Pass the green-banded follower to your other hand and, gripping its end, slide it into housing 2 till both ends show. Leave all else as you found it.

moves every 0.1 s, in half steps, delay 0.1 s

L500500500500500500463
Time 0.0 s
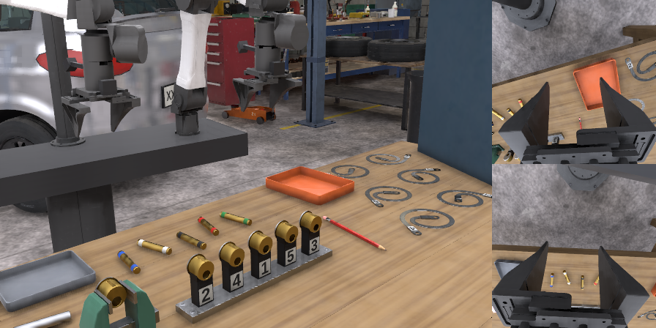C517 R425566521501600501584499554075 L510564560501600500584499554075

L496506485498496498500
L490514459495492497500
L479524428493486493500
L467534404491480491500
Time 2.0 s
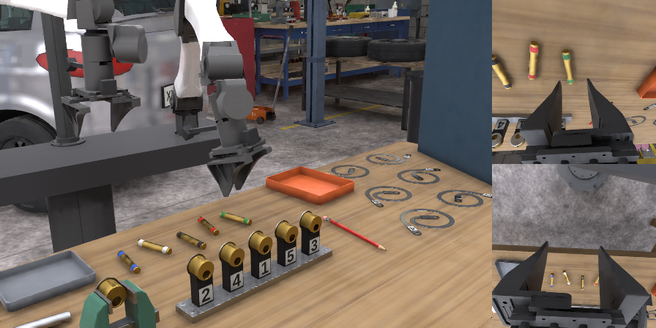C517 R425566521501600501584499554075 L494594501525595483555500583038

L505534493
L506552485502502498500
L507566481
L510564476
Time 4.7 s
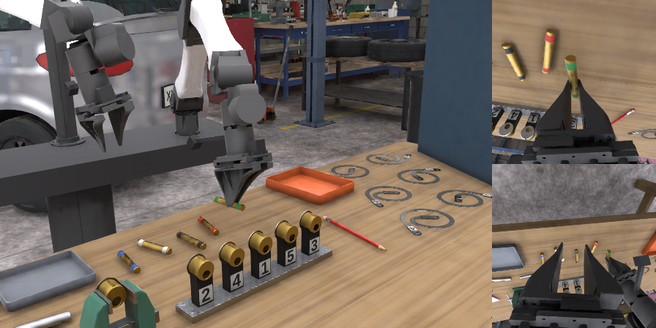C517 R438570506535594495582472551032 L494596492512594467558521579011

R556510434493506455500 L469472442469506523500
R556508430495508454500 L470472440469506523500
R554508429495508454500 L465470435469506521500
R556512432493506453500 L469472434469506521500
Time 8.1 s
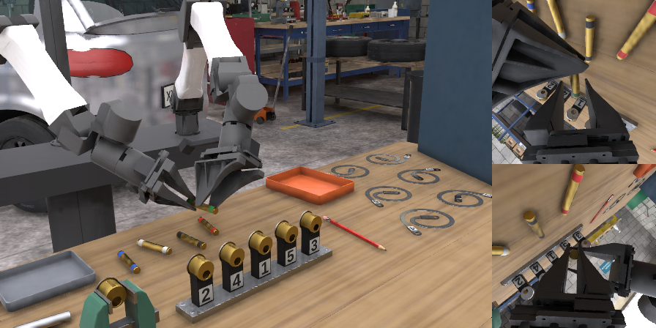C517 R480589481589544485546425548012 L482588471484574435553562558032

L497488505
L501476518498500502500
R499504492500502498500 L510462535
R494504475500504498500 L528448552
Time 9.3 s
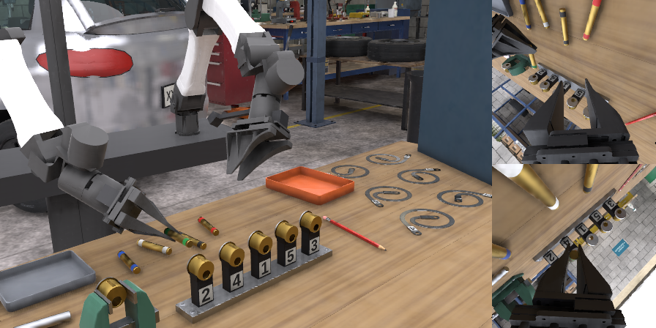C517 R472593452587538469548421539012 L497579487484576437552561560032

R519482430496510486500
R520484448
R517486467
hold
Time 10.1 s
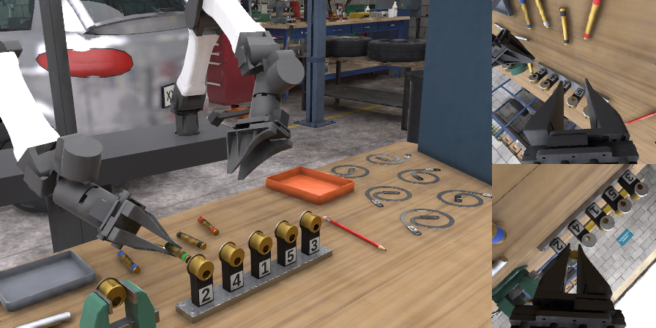C517 R475592440587533463547420537012 L497578487484576436552561560032

R511486478499498494500
R512484476499496494500
R511484478
R509484482
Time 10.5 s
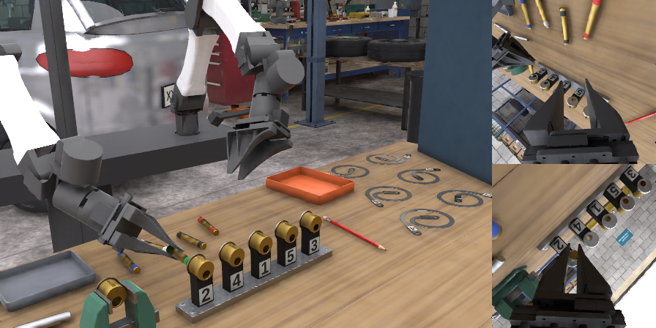C517 R476592438587533465546419537012 L497578487484576436552561560032

R508486489
hold
hold
hold
R505490493497498494500
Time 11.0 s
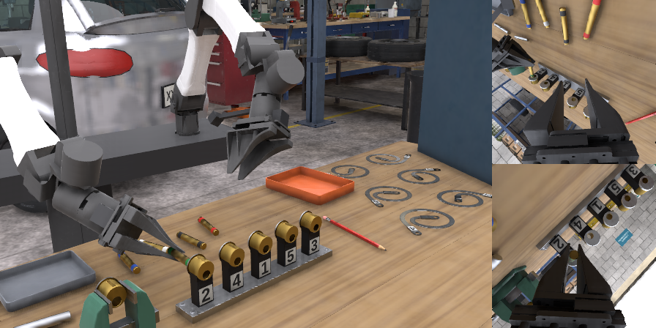C517 R476592436588533465545419537012 L497578487484576436552561560032

R507492493
R509492493
R511486490495498495500
R510480484495496495500
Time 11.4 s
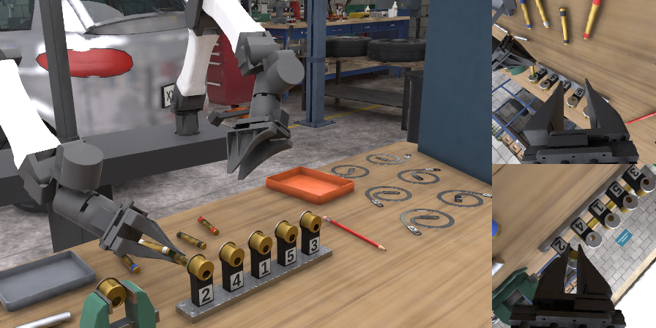C517 R477593436588533466545419537012 L497578487484576436552561560032

R510478484497496496500
R503474483500492500500
R501472484502486502500
R499472482502484502500
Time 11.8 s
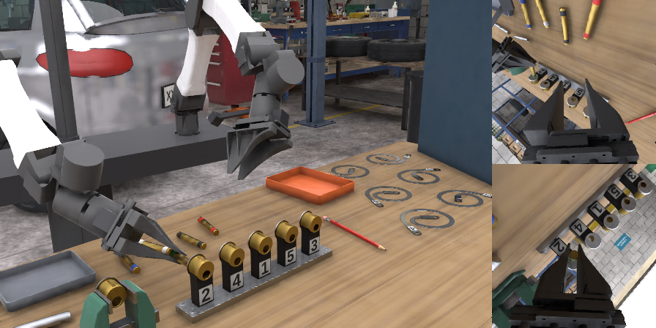C517 R477593436589536470545419537012 L497578487484576436552561560032

R499470480502484502500
R504466473
R511464464495498493500
R511464466
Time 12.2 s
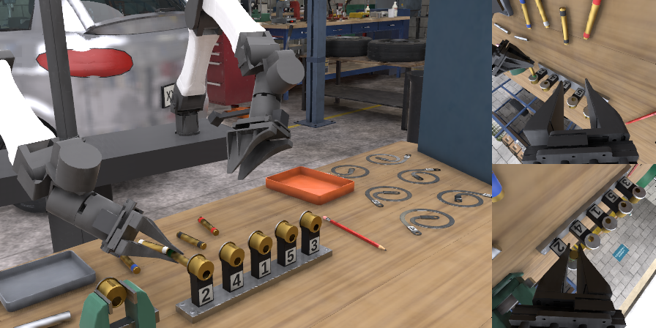C517 R476592434589541480545419537012 L497578487484576436552561560032

R508464470
hold
hold
R511464466
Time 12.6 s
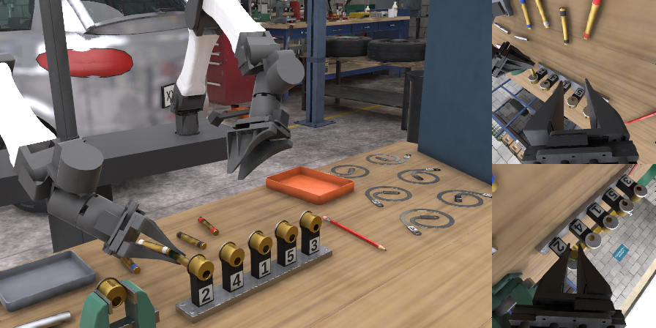C517 R477592433589540480545419538012 L497578487484576436552561560032

R519464456
R531464442
R538464433486506490500
R534462436
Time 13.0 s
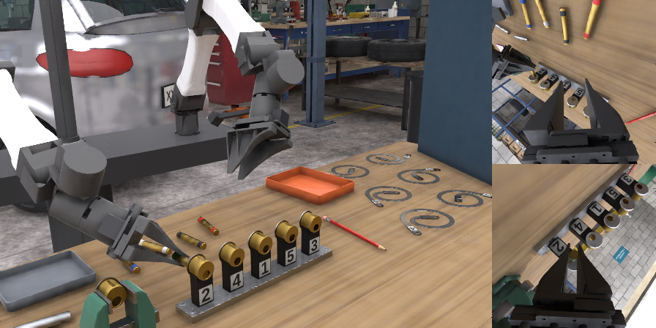C517 R479592431589541482545418537012 L497578487484576436552561560032

R526464449
R514468461
hold
hold
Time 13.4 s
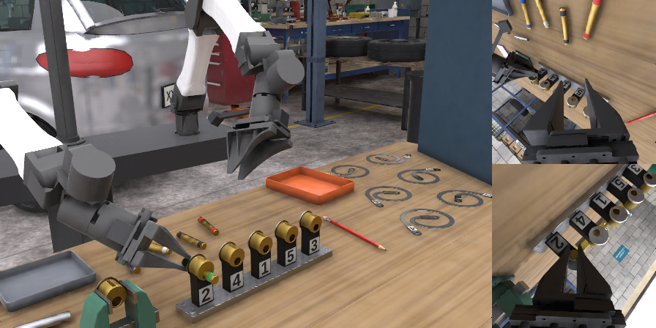C517 R483592427589540481545419537012 L497578487484576436552561560032

hold
R502474488493500493500
R502484500499498496528
R500488502499498496500
hold
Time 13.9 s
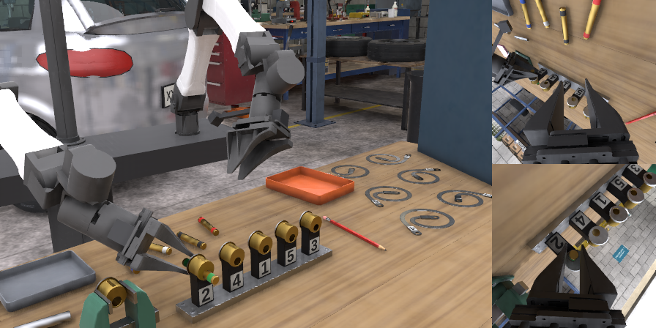C517 R483592427590540482544418537031 L497578487484576436552561560032

hold
R496492499
R477482510
R459468525
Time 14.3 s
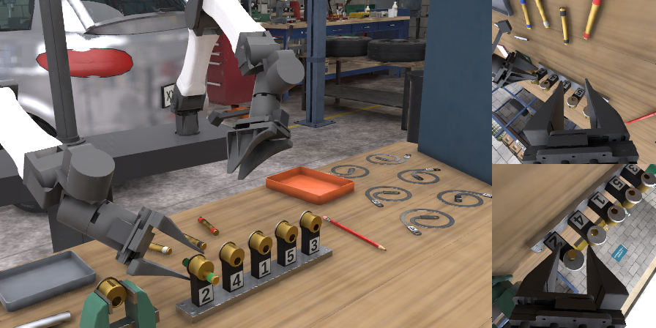C517 R483592427590540482544418538040 L497578487484576436552561560032

R454432540
R463400546
R470398541
R477422536
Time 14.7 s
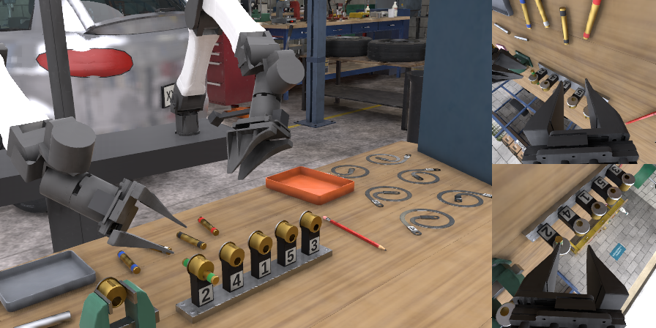C517 R476581434590540482543418538040 L497578487484576436552561560032

R488460528500498500500
hold
hold
hold
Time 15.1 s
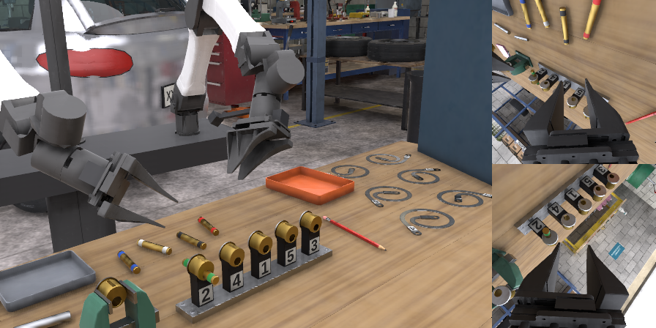C517 R474574437590539482543418538040 L497578487484576436552561560032

hold
hold
hold
hold
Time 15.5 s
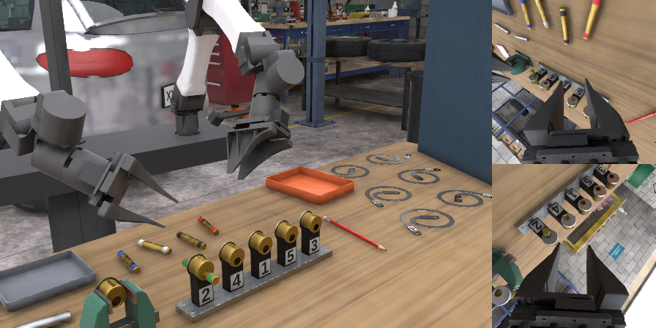C517 R474574437590539482543418538040 L497578487484576436552561560032

hold
hold
hold
hold
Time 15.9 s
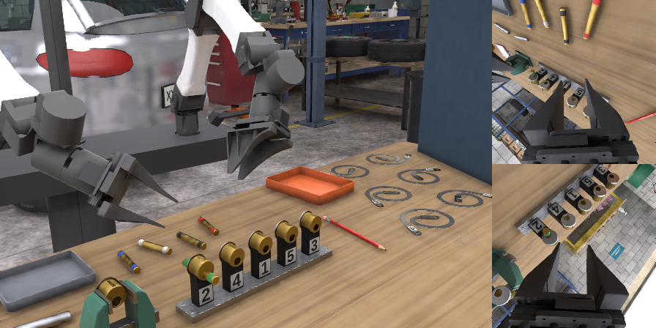C517 R474574437590539482543418538040 L497578487484576436552561560032

done
